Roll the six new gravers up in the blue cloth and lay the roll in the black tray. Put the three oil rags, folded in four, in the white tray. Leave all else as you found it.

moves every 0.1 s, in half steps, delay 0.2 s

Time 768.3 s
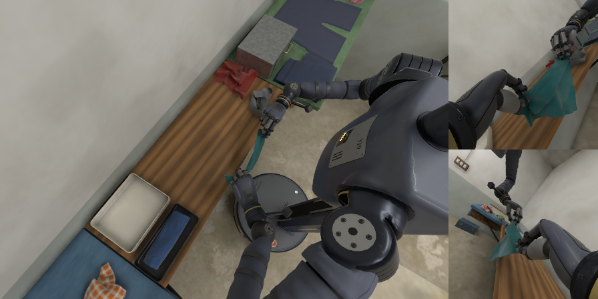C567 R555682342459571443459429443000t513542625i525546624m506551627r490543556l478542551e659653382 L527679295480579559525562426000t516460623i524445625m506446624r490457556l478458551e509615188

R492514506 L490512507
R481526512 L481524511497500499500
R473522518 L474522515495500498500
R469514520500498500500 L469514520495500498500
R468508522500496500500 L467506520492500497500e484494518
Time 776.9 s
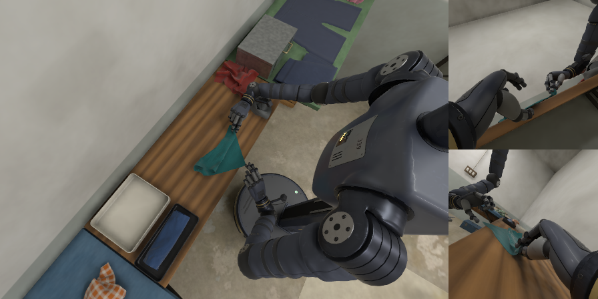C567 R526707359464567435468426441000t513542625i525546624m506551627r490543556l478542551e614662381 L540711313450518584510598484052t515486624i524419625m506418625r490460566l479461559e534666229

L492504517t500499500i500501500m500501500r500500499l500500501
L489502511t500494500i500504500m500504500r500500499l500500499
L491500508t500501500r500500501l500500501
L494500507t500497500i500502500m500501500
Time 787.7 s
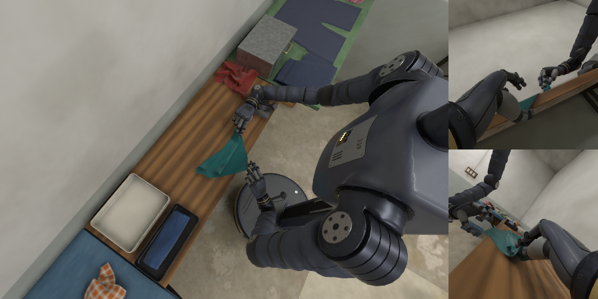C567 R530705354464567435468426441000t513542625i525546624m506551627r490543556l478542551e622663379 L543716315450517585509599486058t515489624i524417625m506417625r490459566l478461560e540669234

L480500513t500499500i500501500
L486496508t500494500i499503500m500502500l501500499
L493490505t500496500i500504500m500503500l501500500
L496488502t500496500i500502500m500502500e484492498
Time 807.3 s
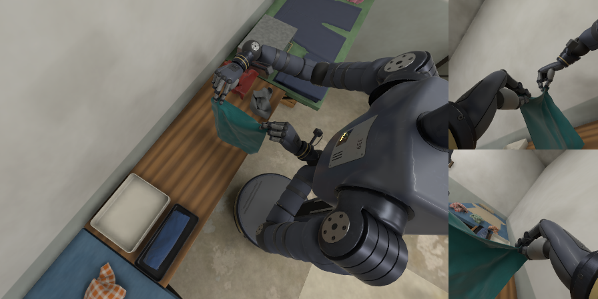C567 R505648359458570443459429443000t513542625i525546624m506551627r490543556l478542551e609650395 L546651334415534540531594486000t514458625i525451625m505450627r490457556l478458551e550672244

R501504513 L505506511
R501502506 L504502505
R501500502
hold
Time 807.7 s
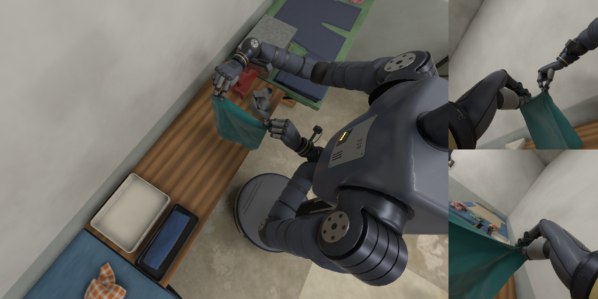C567 R505649362458571443459429443000t513542625i525546624m506551627r490543556l478542551e609649396 L547652337415534540531594486000t514458625i525451625m505450627r490457556l478458551e552672246

hold
hold
hold
hold
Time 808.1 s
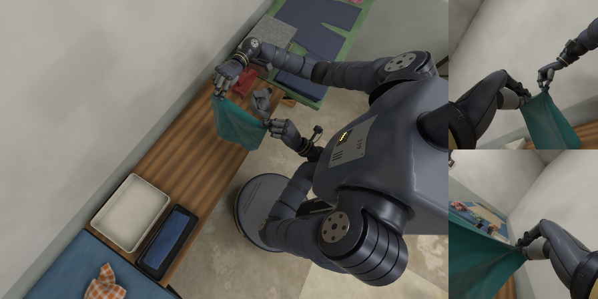C567 R505649362458571443459429443000t513542625i525546624m506551627r490543556l478542551e609649396 L547652336415534540531594486000t514458625i525451625m505450627r490457556l478458551e552672246

hold
hold
hold
hold
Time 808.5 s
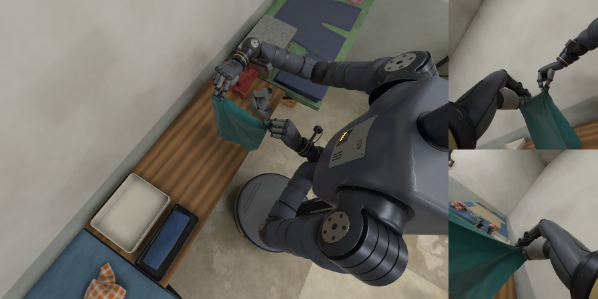C567 R505649362458571443459429443000t513542625i525546624m506551627r490543556l478542551e609649396 L547652336415534540531594486000t514458625i525451625m505450627r490457556l478458551e552672246

hold
hold
hold
L500500500
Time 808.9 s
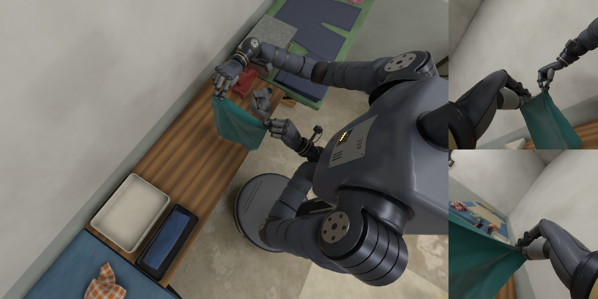C567 R505649362458571443459429443000t513542625i525546624m506551627r490543556l478542551e609649396 L547652336415534540531594486000t514458625i525451625m505450627r490457556l478458551e552672246

hold
hold
hold
hold
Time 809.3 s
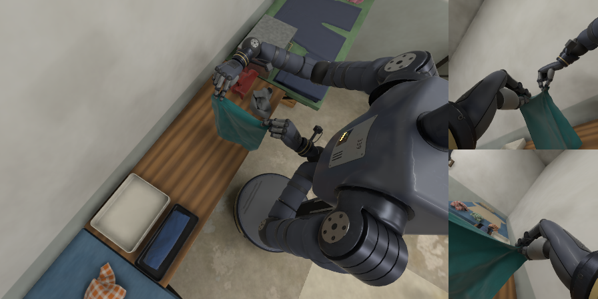C567 R505649362458571443459429443000t513542625i525546624m506551627r490543556l478542551e609649396 L547652336415534540531594486000t514458625i525451625m505450627r490457556l478458551e552672246

hold
R504510494 L504512494
R506520489 L508526488
R503522486 L504530485
R497522484 L497526484
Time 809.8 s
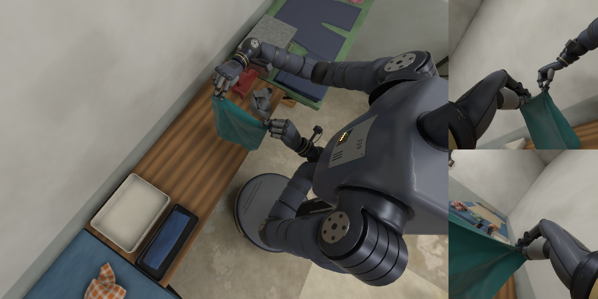C567 R506651361458571443458429443000t513542625i525546624m506551627r490543556l478542551e610650395 L547654336415534540531594486000t514458625i525451625m505450627r490457556l478458551e552673245

R489522479 L491522478
R485520476 L485520476
R485518474 L483518475500498500500
R485518474 L485518474
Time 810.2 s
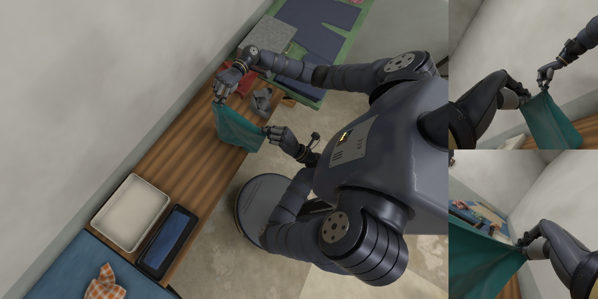C567 R505656357458571443459429443000t513542625i525546624m506551627r490543556l478542551e608652392 L546659332415534541531594486000t514458625i525451625m505450627r490457556l478458551e550672240

R485518474 L487518475
R485518476 L485518476
R485516476 L485518476e480494478
R485516476 L485518476
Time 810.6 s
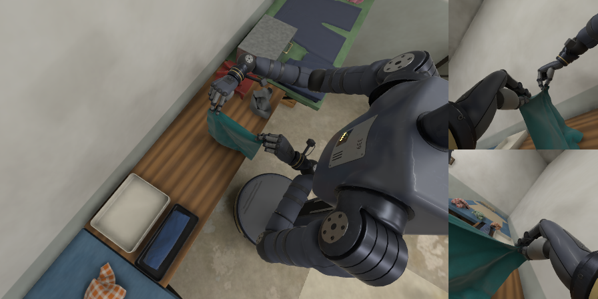C567 R501660351458571443459429443000t513542625i525546624m506551627r490543556l478542551e606655389 L543664326415534540531594486000t514458625i525451625m505450627r490457556l478458551e548671234

R485518476 L485516476
R485518476 L485518476
R485518476 L485518476
R486518478 L485520476e500494470
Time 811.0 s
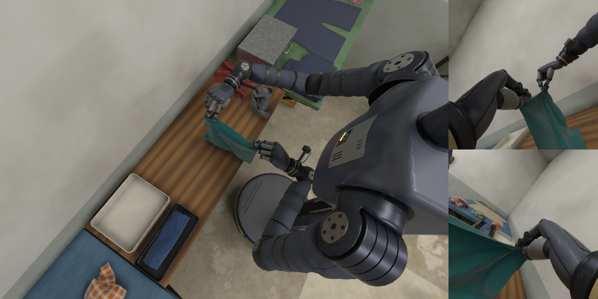C567 R498664346458571443459429443000t513542625i525546624m506551627r490543556l478542551e603656385 L539668321415534540531594486000t514458625i525451625m505450627r490457556l478458551e545670229

R486520478 L485520476e510494463
R486520478 L488520477e506494467
R486520478 L488520477
R486520478 L486522478
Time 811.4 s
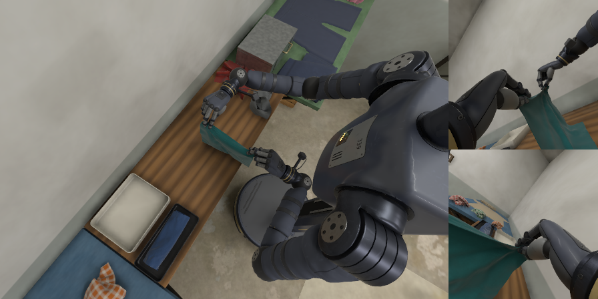C567 R495668341458571443459429443000t513542625i525546624m506551627r490543556l478542551e600658382 L536672315415534540531594486000t514458625i525451625m505450627r490457556l478458551e545668222

R486522478e487502490 L487524480
R487524480 L489524479
R487524480500500500500 L489526479
R488528477 L487528480
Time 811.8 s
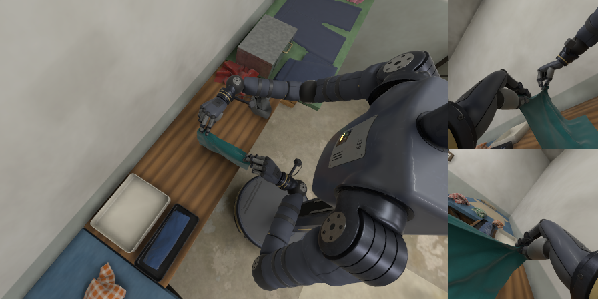C567 R492673336458571443459429443000t513542625i525546624m506551627r490543556l478542551e597659379 L533677310415534540531594486000t514458625i525451625m505450627r490457556l478458551e544667218

R489530479 L486530478
R488530481 L489530479
R489526485 L491526484
R493518488 L493518490
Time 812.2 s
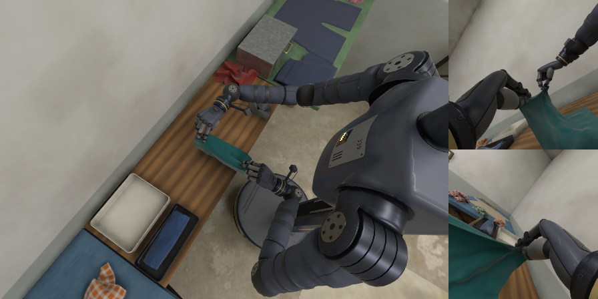C567 R489680330458571443459429443000t513542625i525546624m506551627r490543556l478542551e594660374 L530684305415534540531594486000t514458625i525451625m505450627r490457556l478458551e543666215

R498510494 L498510494
hold
hold
hold
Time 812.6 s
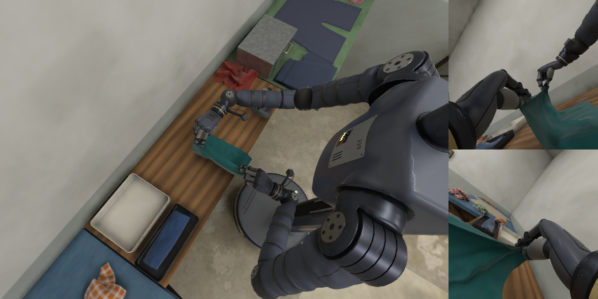C567 R488683329458571443458429443000t513542625i525546624m506551627r490543556l478542551e593661372 L529687303415534540531594486000t514458625i525451625m505450627r490457556l478458551e543665214

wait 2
R504502509 L503500507
R510504518 L509502516
R515506524 L515506524
R515508526 L516508528
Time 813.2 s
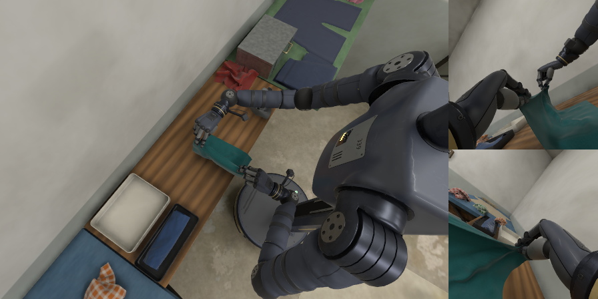C567 R488683330458571443458429443000t513542625i525546624m506551627r490543556l478542551e594661373 L530687304415534540531594486000t514458625i525451625m505450627r490457556l478458551e544666215

R515512526 L515508526
R515512524 L515510524
R514514522 L514512522
R511516521 L513512520499502498500
